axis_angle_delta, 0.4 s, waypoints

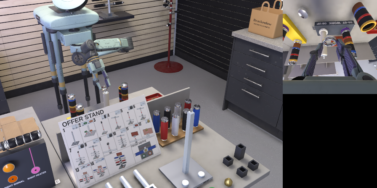R 733 -53 170, 61 6 -79, 0 100 7, 41. Base. Camera 2045 -603 918, -74 45 -50, 53 85 -1

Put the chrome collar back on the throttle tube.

position: 5.9 -1.9 5.5; rotation: 0.96 -0.28 -0.01 0.8; gripper: 3.5
base: 0.0 0.0 0.0
